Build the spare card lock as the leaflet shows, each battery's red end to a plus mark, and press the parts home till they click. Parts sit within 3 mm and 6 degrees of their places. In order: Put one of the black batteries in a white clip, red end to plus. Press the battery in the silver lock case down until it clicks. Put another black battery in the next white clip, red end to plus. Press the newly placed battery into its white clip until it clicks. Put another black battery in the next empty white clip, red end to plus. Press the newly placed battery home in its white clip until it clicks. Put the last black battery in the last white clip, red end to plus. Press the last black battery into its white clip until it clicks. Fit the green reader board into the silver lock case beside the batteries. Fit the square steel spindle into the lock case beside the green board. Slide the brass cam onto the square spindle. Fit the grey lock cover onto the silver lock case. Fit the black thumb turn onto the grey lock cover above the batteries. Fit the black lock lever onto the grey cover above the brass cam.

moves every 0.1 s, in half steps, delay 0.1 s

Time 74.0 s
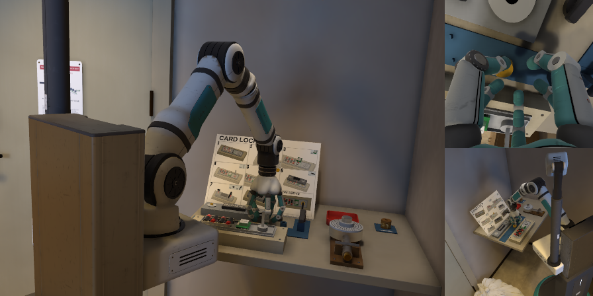C511 R543619583500600500570500429049t500468647i531490646m519526647r481526646l469490647e501494514

R492498499500402500500
R490498499500402500500
R491498497500402500500
R492498497500402500500
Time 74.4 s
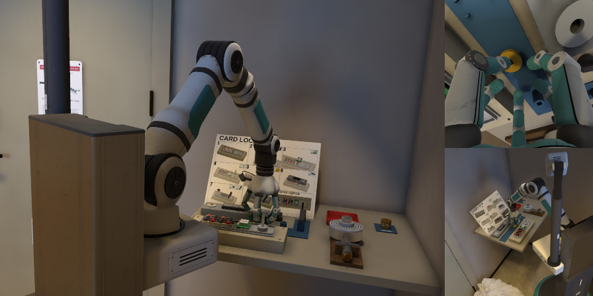C511 R541619584500600500600500495049t500468647i531490646m519526647r481526646l469490647e500493515

R492498499499402502500
R492498499499402502500
R492498497500402500500
R491498497500402500500
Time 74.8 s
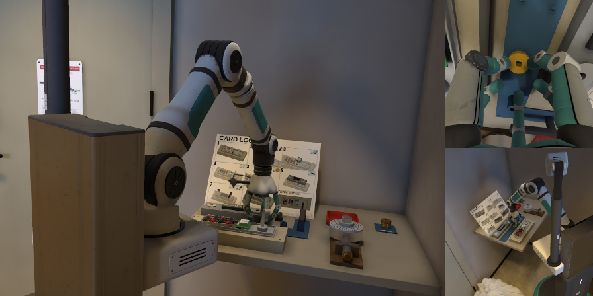C511 R539620584500600499577501563049t500468647i531490646m519526647r481526646l469490647e499493515

R490496499500402500500
R492496499502402501500
R492498499502404501500
R492498497500410500500
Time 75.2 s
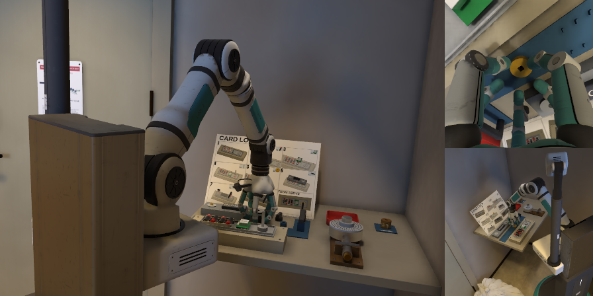C511 R537619584500600500515500599049t500468647i531490646m519526647r481526646l469490647e498492515

R492498497500424500500
R494498498500446500500
R497498497500468500500
R499498497500486500500
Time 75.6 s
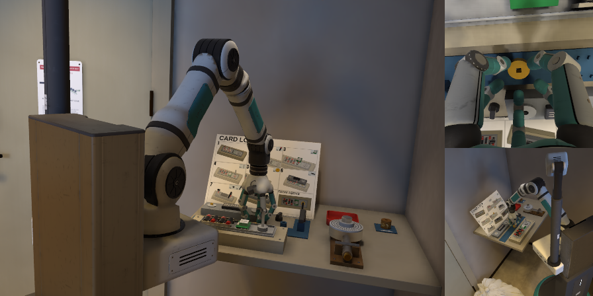C511 R536619584500600500466500594049t500468647i531490646m519526647r481526646l469490647e498492515

hold
hold
R501508496500500500500
R501520496500496500500
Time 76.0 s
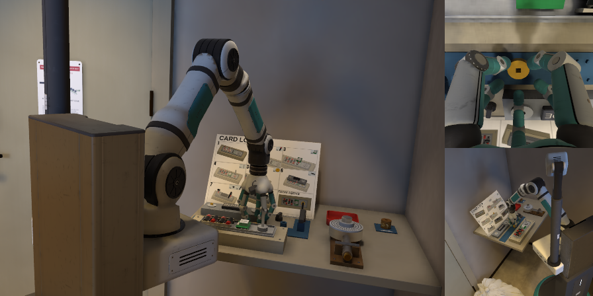C511 R535620584500600500463500593049t500468647i531490646m519526647r481526646l469490647e498492515

R501524498
R499520497
R499514497
R501508498t500502500i499500500m499498500r501499500l502501500
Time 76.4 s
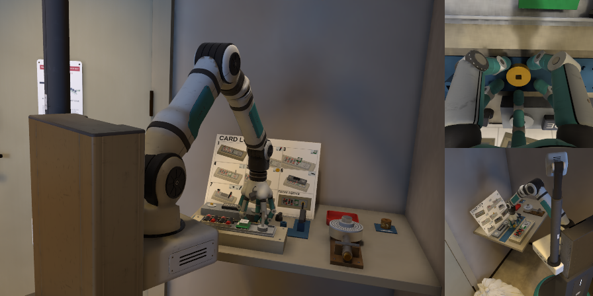C511 R535625584500600499461500592049t500468647i531490646m519526647r481526646l469490647e499494517

R501504498t500505500i496502500m497496500r503497500l505502500
Rt500505500m497496500l505502500
R499500496t500505500i496502500m497496500r503496500l505502500
Rt500505500i495501500m497496500r503496500l505502500
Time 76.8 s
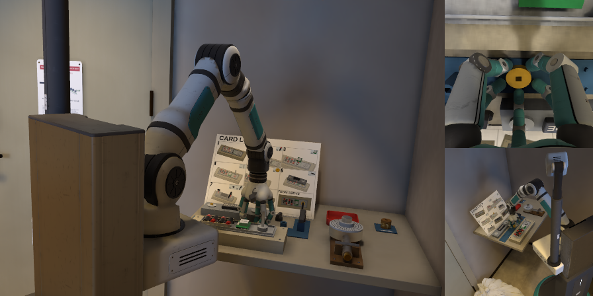C511 R536626584500600500461500592041t500472647i528491646m517523647r483524646l473491647e499495517

Rt500505500m497496500r503496500l505501500
Ri495501500m497496500r503496500l505501500
Rt500502499i499500499m499499499r500499499l502500499
Rt500506497i494502497m495494497r504495497l507502497
Rt500510495i488504494m492489493r507490494l512504493
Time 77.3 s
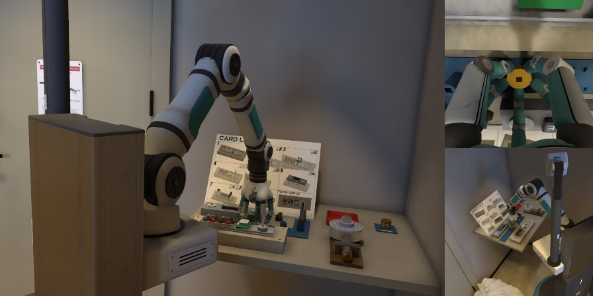C511 R536626584500600500461500592035t500475647i524492647m515521647r485521647l476492647e499495517

Rt500512495i485505493m490486492r510487493l516505492
Rt500511495r509487493
R499488496
R501470490
R503442472
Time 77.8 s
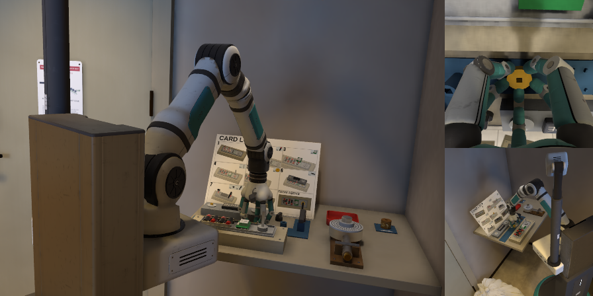C511 R535625584500600499461500592032t500477647i523493646m515520646r485520646l477493646e499495517

R506420449
R510406427500502500500
R512404409
R511406405500502500500
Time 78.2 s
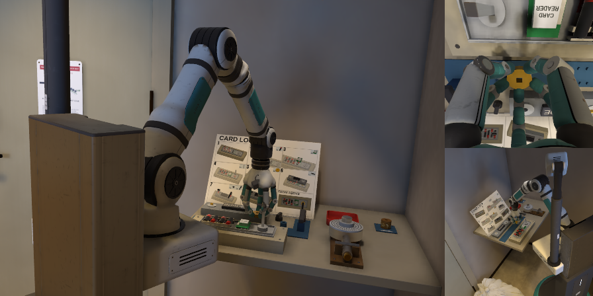C511 R537610574500600500462500592032t500477647i523493646m515520646r485520646l477493646e495484505

R511414411
R508436433
R506460458497502501500
R503482480
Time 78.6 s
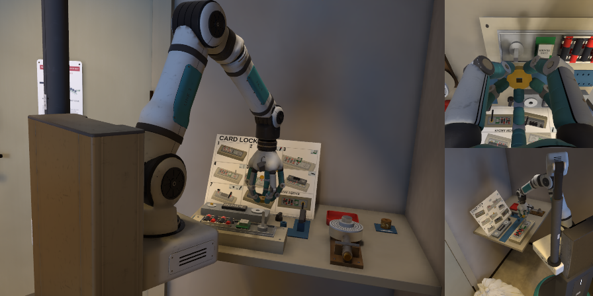C511 R539592556500600501462500593032t500477647i523493646m515520646r485520646l477493646e488474487

hold
hold
hold
R501510496500498500500
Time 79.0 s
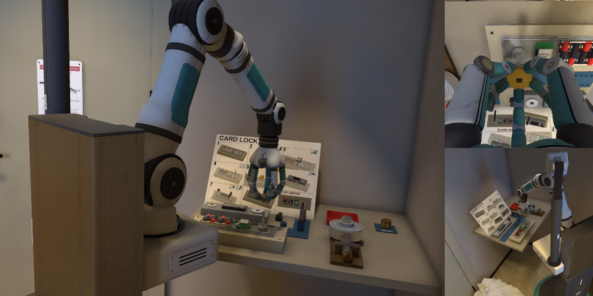C511 R539590554500600499463500593032t500477647i523493646m515520646r485520646l477493646e487473485

R502522494502496501500
R502530494502496501500
R502530494
R499526496501498498500
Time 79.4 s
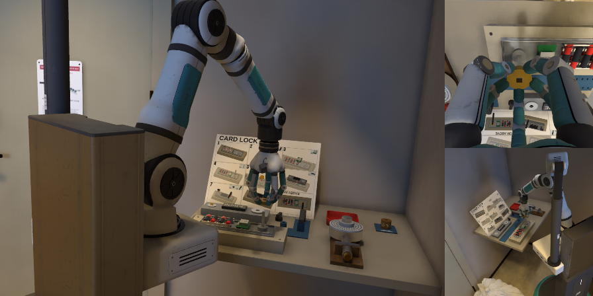C511 R539595554500600500461500592032t500477647i523493646m515520646r485520646l477493646e488474487

R499520497
R499516497m490487492r510488493l514505493
R501512496
R501510496
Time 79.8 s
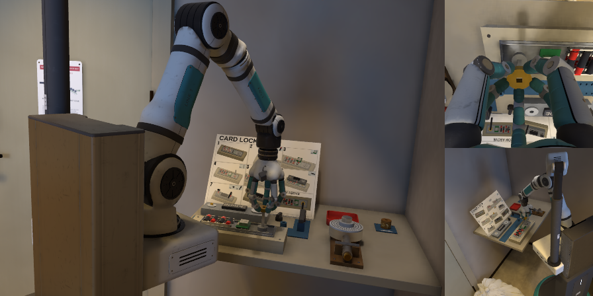C511 R539600554500600500460500592032t500477647i523493646m515520646r485520646l477493646e490475489

R499508497
R499504497
hold
hold
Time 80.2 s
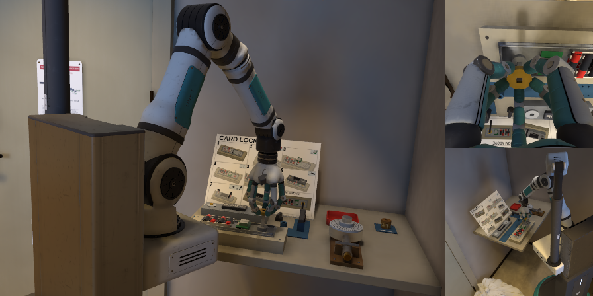C511 R539602554500600500460500592032t500477647i523493646m515520646r486520646l477493646e491476490

R501516498
R501534498
R501542498
R501536498
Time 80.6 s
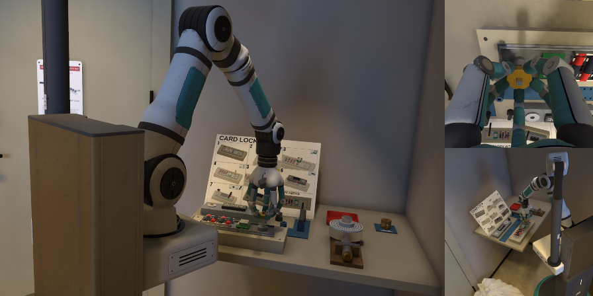C511 R539606554500600500460500592032t500477647i523493646m515520646r486520646l477493646e492477492

R499526496
R499514497
R499506497
hold
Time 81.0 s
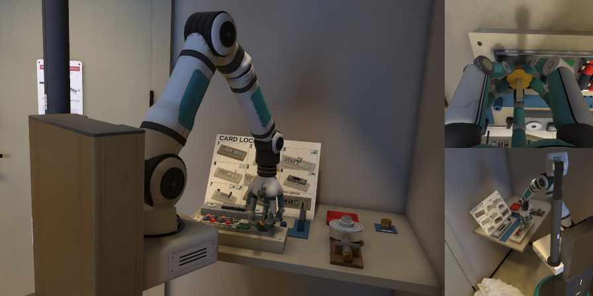C511 R539613554500600500460500592032t500477647i523493646m515520646r486520646l477493646e495479495

hold
Ri487505494m490488493r509488493l513504494
Rt500505498i494502497m495494497r504494497l507502497
R501498496t500499500i499500500m500499500r500500501l501500500
Ri501500500m501500500r500501500l499500500
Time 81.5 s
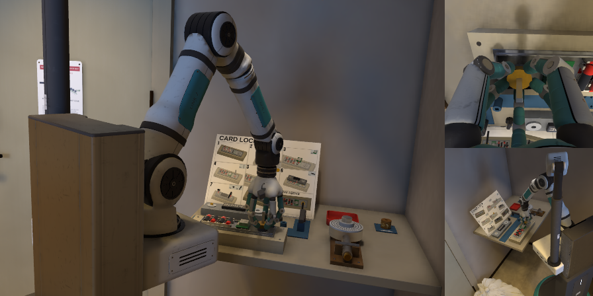C511 R539613554500600500460500592034t500476647i524492646m515521647r485521647l477493647e495479495

R501496498t500499500m500501500
R499484497i501500499m500501499r500501499l499500499
R499468497t500499499m501501499r499501499l499500499
R499446497t500494500i505498500m503504500r497504500l495498500
R501430498t500493500l494498501
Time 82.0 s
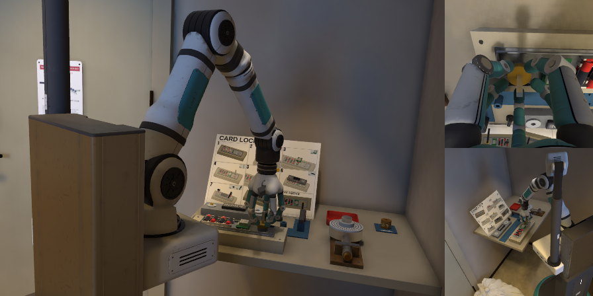C511 R539610554500600500460500592036t500475647i525492646m516522646r485522646l476493646e493478494

R501438496
R501458496
R501480498l499499500
Ri501500500r499500500
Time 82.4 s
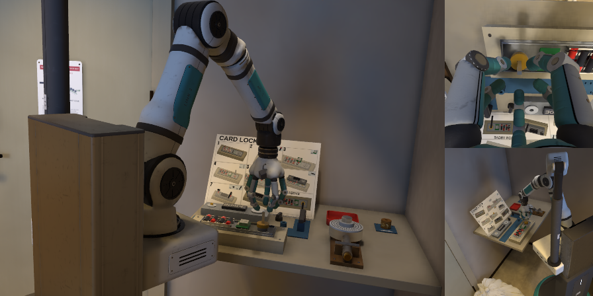C511 R539597554500600500460500592047t500468647i529490646m519525647r482526647l470491647e489475488

hold
hold
Rt500497501i505498502m502503501r498503501l495498501
Rt500483504i519494505m510514504r490514504l475492505
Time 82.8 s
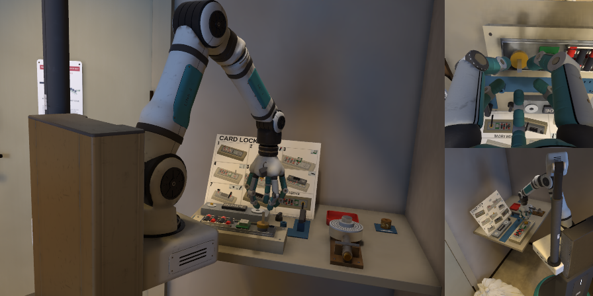C511 R539597554500600500460500592048t500468647i530490646m519526647r481526647l470490647e489474488

Rt500463505i546485503m522530505r478530505l447483500
Rt500453500i568478488m529540500r471540500l429477485
Rt500460496i558481483m525534496r475534496l446483482
Ri539487480m515521494
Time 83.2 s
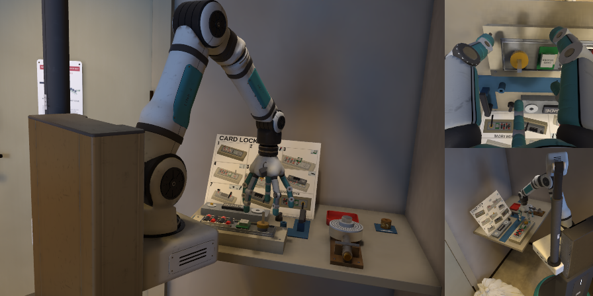C511 R539597554500600500460500592130t500426651i584473647m543559652r457558651l410471645e489474488

Rt500490497l488496491
Ri509497492l491497492
Ri504499496
R497496501500502500500t500508500m498498500r502498500
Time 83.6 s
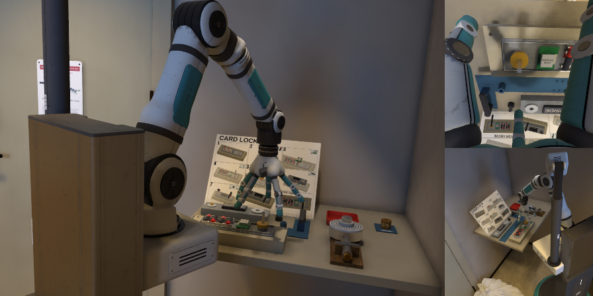C511 R539597554500600500460500592158t500410647i610464632m553573647r447572647l390465631e489474488

R495494509500504500500t500512500m496494500r504495500
R492490523505508497500t500512500i503499497m494492500r506493500
R487484538513512494500t500508499m494492499r506492499
R482480547520516490500t500506500m494492500r506492499
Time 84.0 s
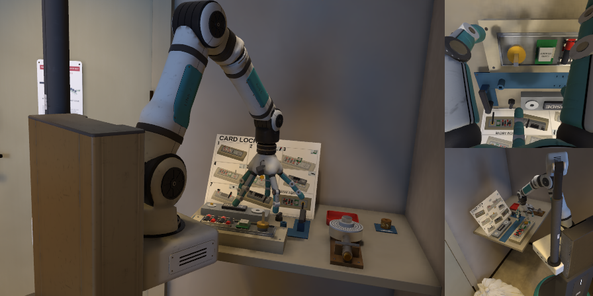C511 R538596558502600502465498594143t500423647i609465633m548565647r452566647l387464629e489475488

R479482550528518486500t500504500m494492500r506492499
R479488550535518484500t500504500m494491500r506492500
R479492550539518486500t500505500m493491500r506492500
R480496552537516489500t500506500m493491500r506491500
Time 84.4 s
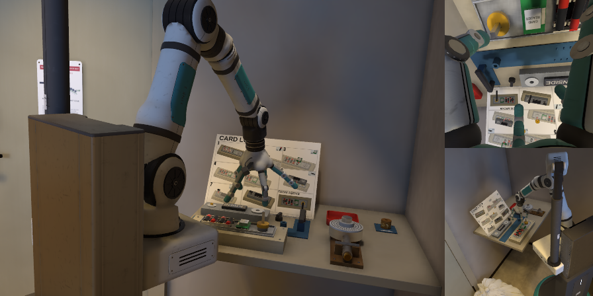C511 R534593570514596523476481595123t500429647i610464632m540555647r460556647l387464629e483472485

R480500552534516494500t500507500m493491500r507491500
R480506552525516500500t500508500m497496500r503496500
R482514555515516507500t500508500m498496500r503496500
R482524555503516511500t500508500m499498500
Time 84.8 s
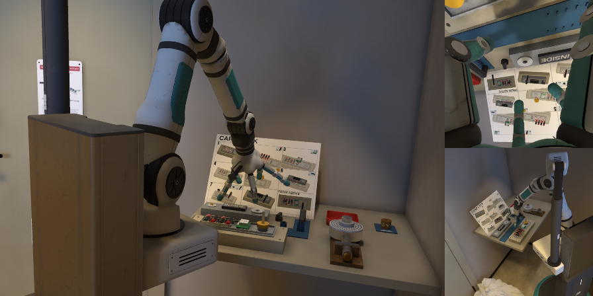C511 R530593583521589540487462591103t500438647i610464632m534547647r466547647l387464629e481472486

R483532556490516516500t500499500m497496500r502496500l501500501
R483536558480514521500t500499500m499499500r500499500l500500501
R483536558473516523500t500502500
R483538558468516521500t500506500m498498500r502498500l501500501
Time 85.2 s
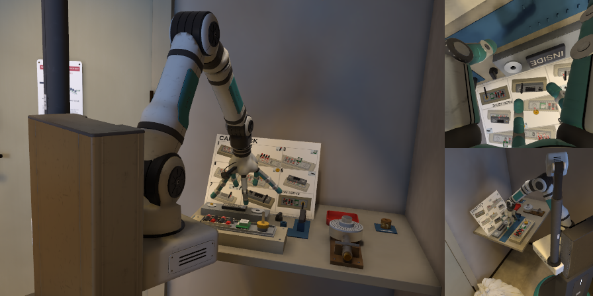C511 R526601595513595529503470595097t500440647i610464632m532544647r467545647l387463629e485479500

R482538559466518520500t500501500m501501500r500501500l501500500
R483538558470518515500t500501500m500501500r500501500
R482536553477516511500i504499496m501502500l499500499
R486528542485514506500m501501500
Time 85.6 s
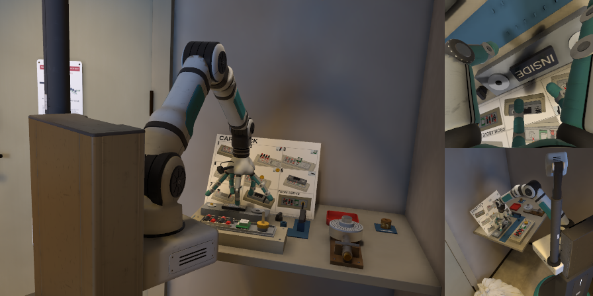C511 R522610608502600504519495598095t500443647i610464632m532545647r468545647l388464630e490494520

R490518528495510503500
R496508513499506502500
R499502504
hold
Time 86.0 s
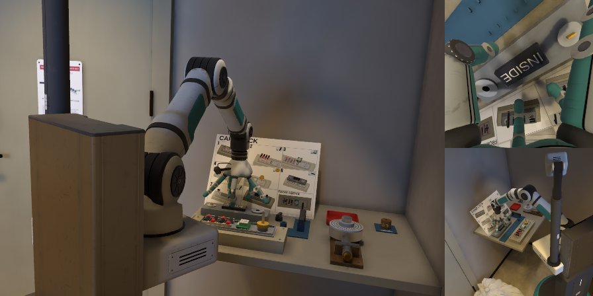C511 R520614614500600499526501597096t500444647i610465632m533545647r467545647l387464629e491503528

hold
R499498496
R499506496
R499522497
R500534500
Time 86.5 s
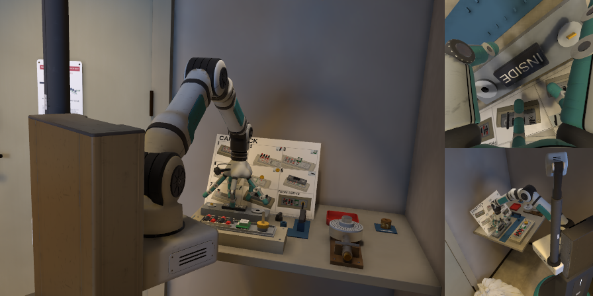C511 R520615614500600500525500597096t500444647i610465632m533545647r467545647l387464629e491504528

R501536498
R499530496501498498500
R499520496
R499512497t500504500i503499497m498497500r502497500
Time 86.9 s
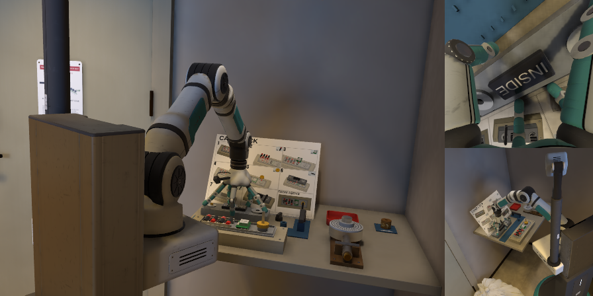C511 R520623614500600500525500597096t500444647i610465632m533545647r467545647l387464629e492507531

R501504498t500505500m497496500r503496500
R501500498t500505500r503496500
Rt500505500i502499498m497496500r503496500
Rt500505500m497496500r503496500
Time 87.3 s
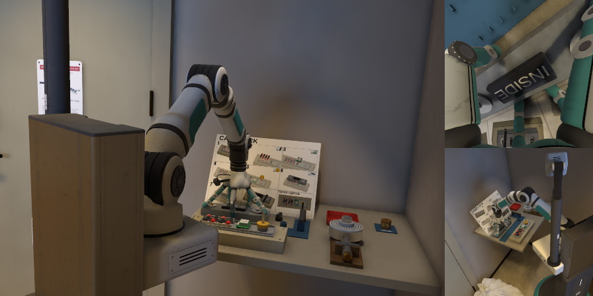C511 R520624614500600500525500597087t500449647i611464631m530542647r470542647l387464629e492508531

Rt500506500m497496500r503496500
Rt500502500m499499500r500499500
Rt500512497i499500500m494492498r505492498l503501503
Rt500522493i497501503m489484495r511484495l505501504
Rt500529489i494502505m485478492r515478492l506502505
Ri493502506m487479493l506502505
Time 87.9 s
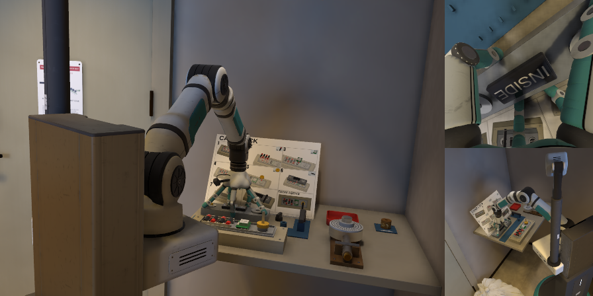C511 R520624614500600500525500597080t500453647i610464632m527540646r472540646l389464631e492508531

Rt500530489i492502506m488478493r513478493l506502505
Rt500529489i493502505m489477493r512478493
R499490496i493502506r511477493l506502505
R500478494
R500452475
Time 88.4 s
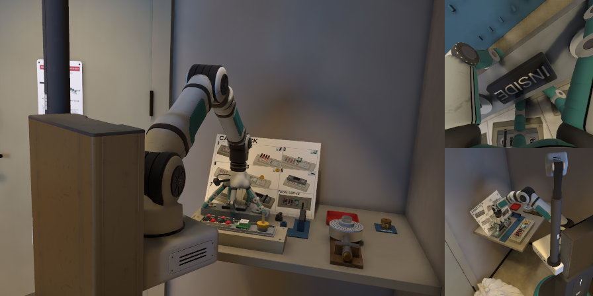C511 R520624614500600500525500597077t500453646i609464632m526539646r475539646l391465633e492508531

R499424447i492503506m490477493r510477493
R501406416i492503507
R500404392
R501414378499500502500
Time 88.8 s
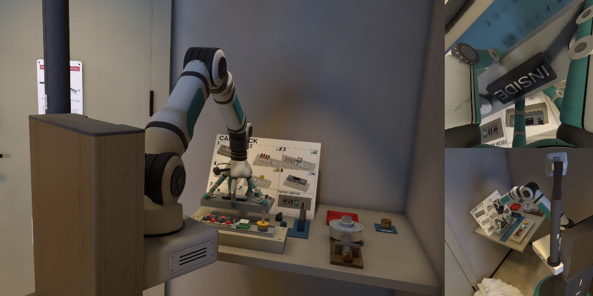C511 R520610604501600500525500597077t500453646i607465634m526539646r474539646l391465633e490494521

R499434371m491476492r509476492
R499458371
R500482375
R500494394
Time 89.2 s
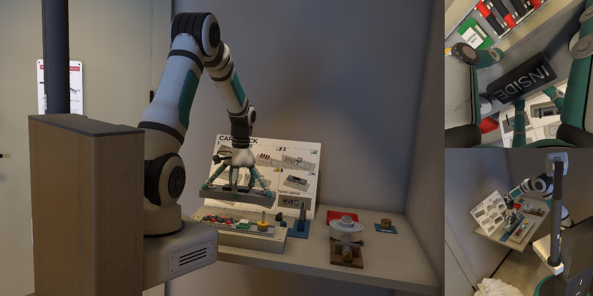C511 R519596577500600501525499597077t500453646i608465634m526539646r474539646l391464633e485478498

R500498424m492476492r508476492
R500498456
hold
Rm493475492
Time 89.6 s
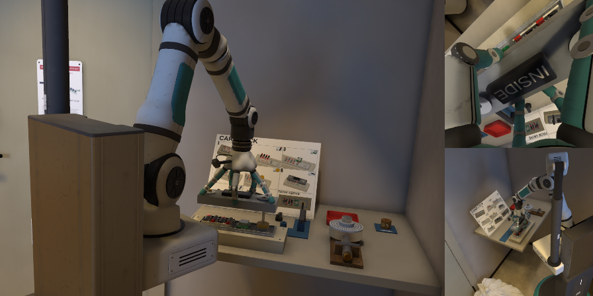C511 R519595560500600500525500597077t500453646i608465634m526539646r474538646l391464633e482473487

hold
hold
R499506496r507476493
R499516496497498501500
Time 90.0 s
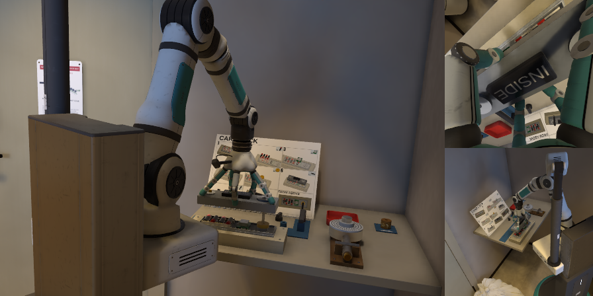C511 R519596560500600500525500597077t500453646i608465634m526539646r474538646l391464633e482473487

R501526496
R501532498m494475493r506475493
R501532498
R499528496
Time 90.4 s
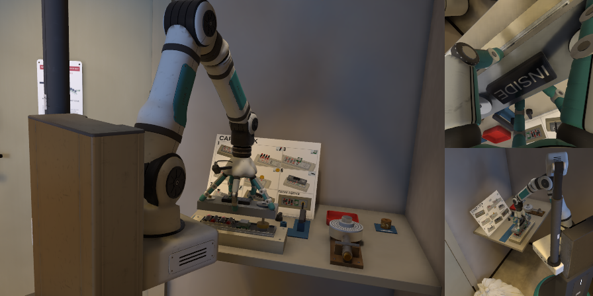C511 R519601560499600499524502597077t500453646i608465634m526538646r474538646l391464633e484474490

R499526496
R499526496
R501524498
R501520498m495475493r505476493
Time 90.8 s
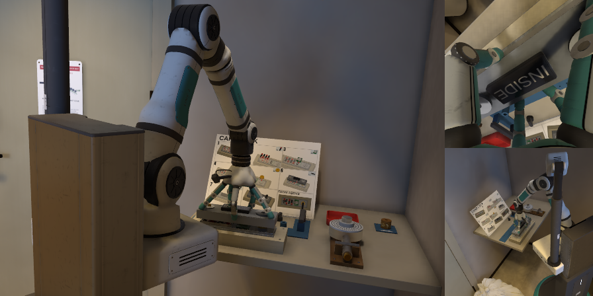C511 R519608560499600498524502597077t500453646i608465634m526538646r474538646l391464633e485476494

R501516498
R499510497
R499508497
R501506498m496475493r504475493
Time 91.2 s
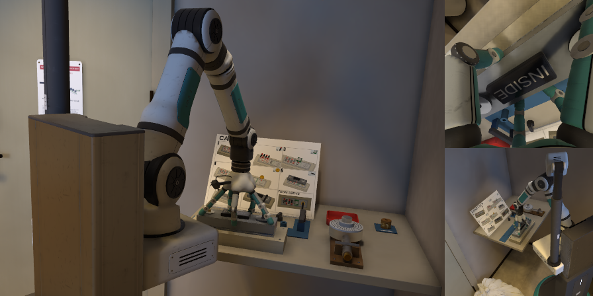C511 R519612560499600498524502597077t500453646i608465634m526538646r474538646l391464633e487477496

R501504498
hold
hold
R499508496
R499514496i493503506m497475493
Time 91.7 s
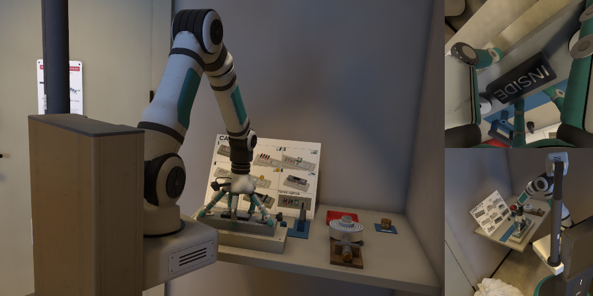C511 R519613560499600499524501597077t500453646i608464633m527538646r474538646l391464632e487478497

R499520496
R499524496
R499524496i491504507m486480493r514480493
hold
